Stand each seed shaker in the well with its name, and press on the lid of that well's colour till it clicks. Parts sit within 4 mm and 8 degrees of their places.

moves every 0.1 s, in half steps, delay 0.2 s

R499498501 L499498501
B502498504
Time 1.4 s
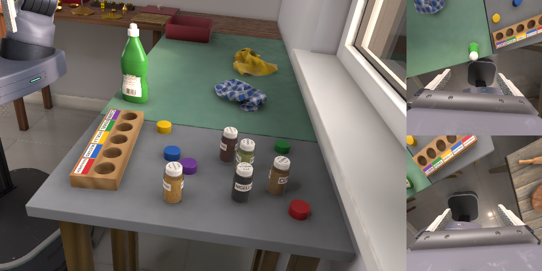C532 R403554410500600500455500411110e327480418 L455541483500600500455500411110e405481543

B507493514
B514487527
B521481540
B526476551
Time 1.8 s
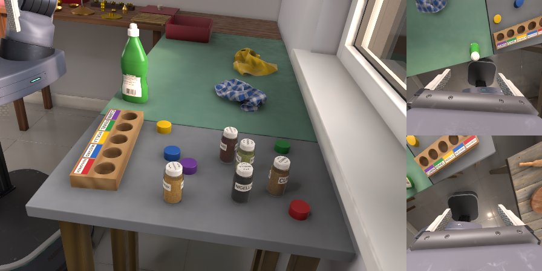C532 R407554409500600500457500410110e329480416 L457541485500600500457500410110e405481543

L499500499 B531473560
B536469568
B538468571
B540466575
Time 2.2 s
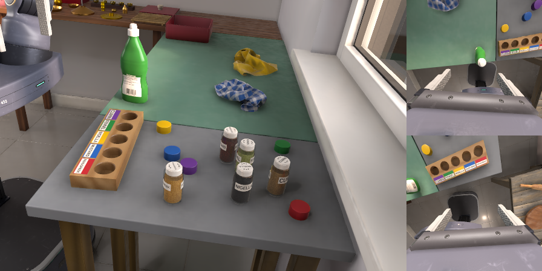C532 R427554407500600500473500404110e347480402 L464541489500600500472500404110e403481539

B539467575
B537468571
B534470566
B529474557
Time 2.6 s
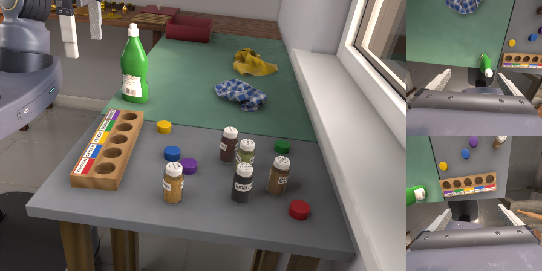C532 R455554408500600500495500400110e378480387 L473541497500600500494500400110e403481532

B524479547
B517485533
B511490521
hold
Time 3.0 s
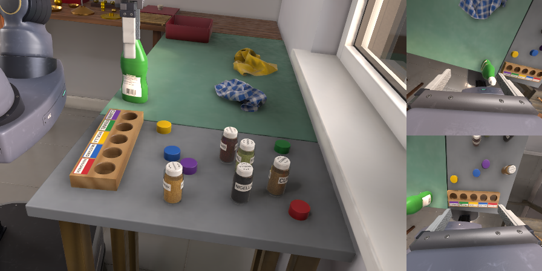C532 R474554414500600500511500401110e403480380 L478541504500600500510500401110e402481527

hold
hold
hold
hold
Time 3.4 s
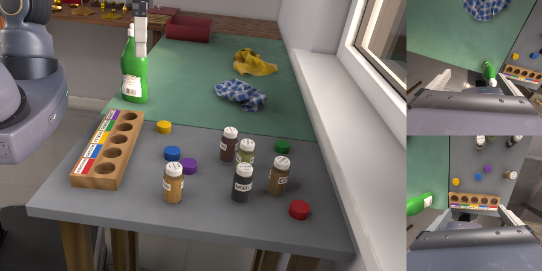C532 R477554415500600500513500401110e409480379 L478541505500600500513500401110e403481526

hold
hold
R499500499500500500460
R502508490500500500460
R509518477500500500460
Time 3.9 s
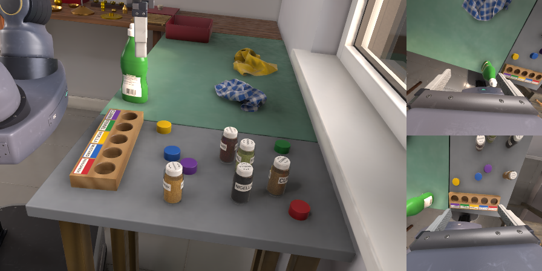C532 R477554415500600500513500401110e409480379 L478541505500600500513500401110e403481526

R519534459
R528548442500500500460
R532558433500500500462
R534560431
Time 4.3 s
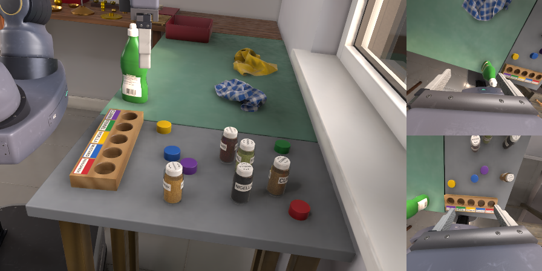C532 R480560409499600500513500401084e411480378 L478541505500600500513500401110e403481526

R535560430
R534558431
R534560431
R534562431
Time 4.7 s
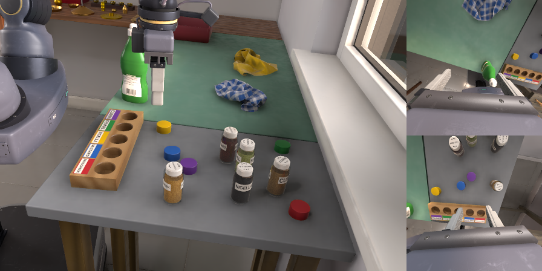C532 R488573393499600500513500401054e417482378 L478541505500600500513500401110e403481526

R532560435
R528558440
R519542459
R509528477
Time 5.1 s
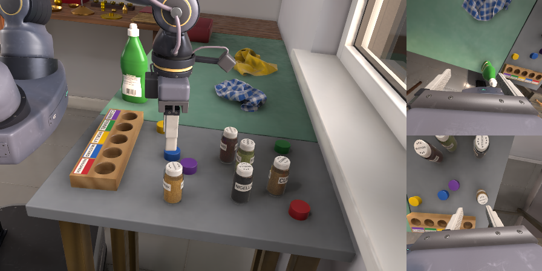C532 R496587379499600500513500401054e428487375 L478541505500600500513500401110e403481526

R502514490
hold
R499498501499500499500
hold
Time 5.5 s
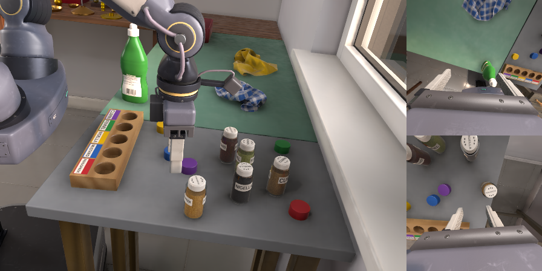C532 R498593374499600500513500401054e433491374 L478541505500600500513500401110e403481526

hold
R509494492
R522492479
R537492464
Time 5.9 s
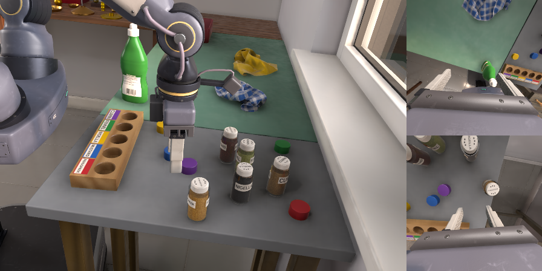C532 R498592374500600500513500401054e432490374 L478541505500600500513500401110e403481526

R547494454
R540500461
R524506476
R510504490
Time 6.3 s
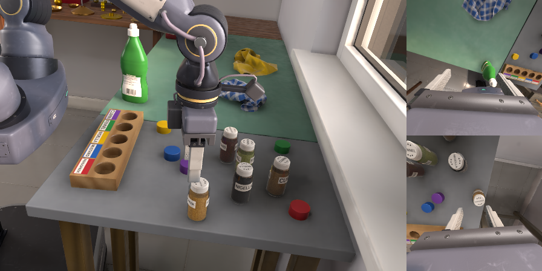C532 R507591366500600500513500401054e437494372 L478541505500600500513500401110e403481526

hold
hold
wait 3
R496496501
hold
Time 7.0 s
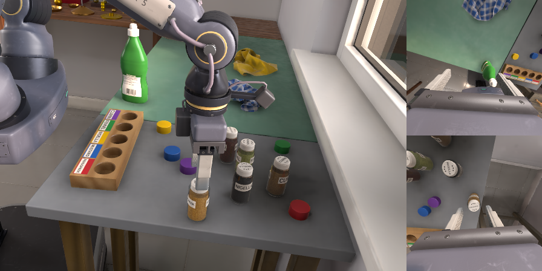C532 R509592364500600500513500401054e440497371 L478541505500600500513500401110e403481526

hold
hold
R501510501
R501524501501500499500
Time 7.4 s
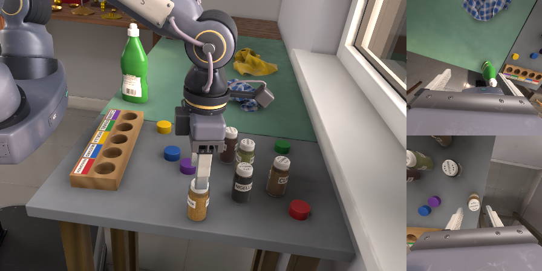C532 R509592364500600500513500401054e440496371 L478541505500600500513500401110e403481526

R501540501
R500548500
R500544500
R499530501
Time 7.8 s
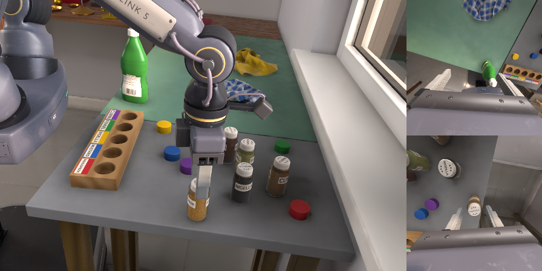C532 R510599364500600500513500401054e442498371 L478541505500600500513500401110e403481526

R499514501
hold
hold
R497498500500500500480
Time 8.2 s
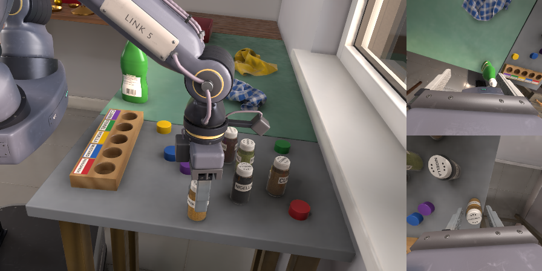C532 R510604364500600500513500401054e445501370 L478541505500600500513500401110e403481526

hold
hold
hold
hold
hold
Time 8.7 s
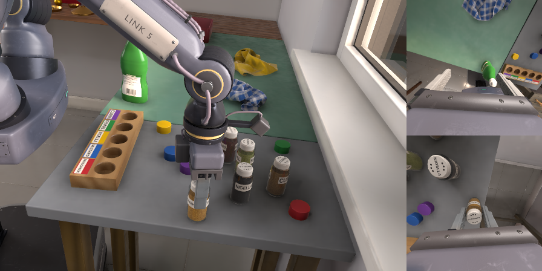C532 R510604364500600500513500401037e445501370 L478541505500600500513500401110e403481526

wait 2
R491484506
R481468510
R454458522
R429460533
R415468541
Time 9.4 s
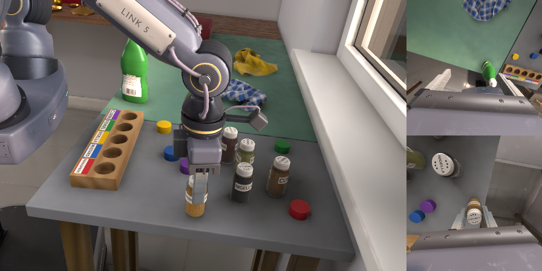C532 R508601365500600500513500401037e443499371 L478541505500600500513500401110e403481526

R412476544
R427486534
R443492527
R440494527
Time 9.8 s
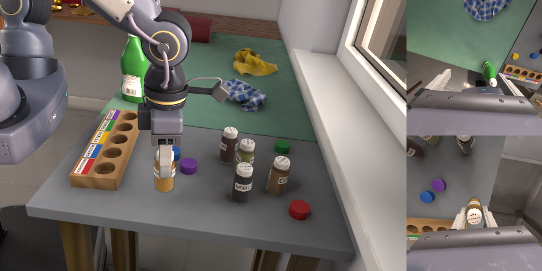C532 R491595372501600500513500401037e428489373 L478541505500600500513500401110e403481526

R427492534
R413492540
R412496541
R433502532
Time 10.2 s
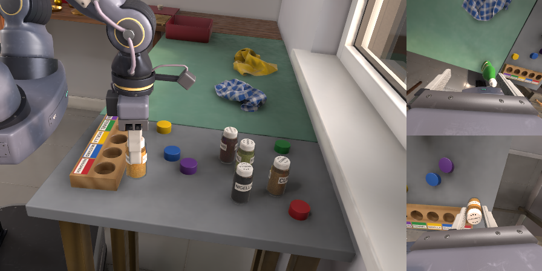C532 R478593379500600500513500401037e418484374 L478541505500600500513500401110e403481526

R459506521
R479506510
hold
hold
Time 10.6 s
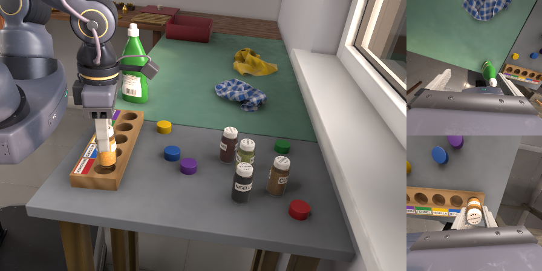C532 R463594386500600500513500401037e407481375 L478541505500600500513500401110e403481526

hold
hold
R499506501
R499514501
R499524499
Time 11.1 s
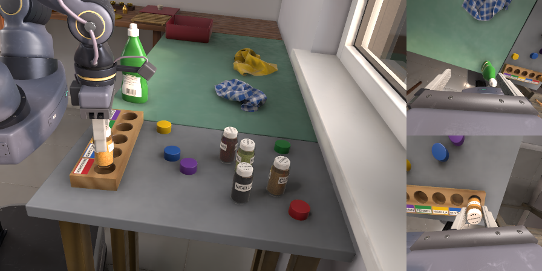C532 R462594386500600500513500401037e407481375 L478541505500600500513500401110e403481526

R499530499
R497526500
R497518500500500500517
R497510500
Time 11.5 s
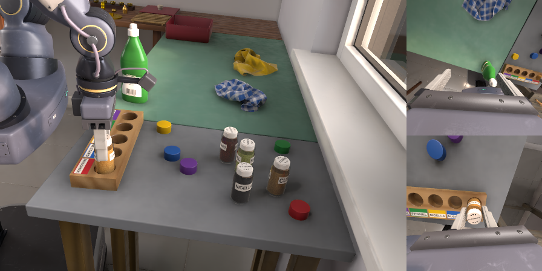C532 R463600386500600500513500401037e412482375 L478541505500600500513500401110e403481526

hold
R499498501
hold
hold
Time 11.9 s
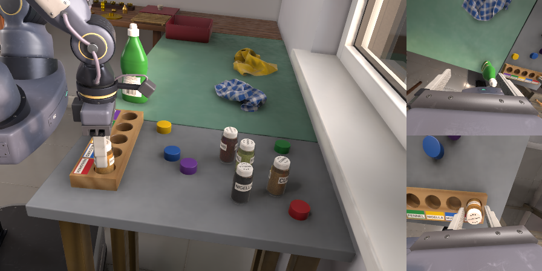C532 R462602386500600500513500401053e414482375 L478541505500600500513500401110e403481526

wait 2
R499484501
R499464501
R501434501499502499500
R508416503499504499500
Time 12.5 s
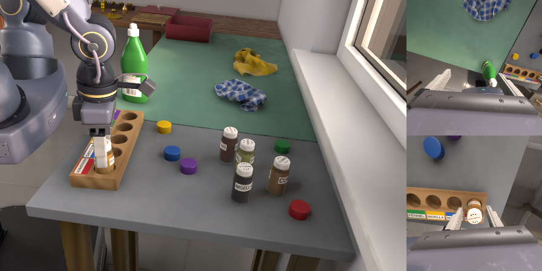C532 R463601386500600500513500401054e413482375 L478541505500600500513500401110e403481526

R532420513500512500500
R556440523501520501500
R580472534501528501500
R593498538500534500500
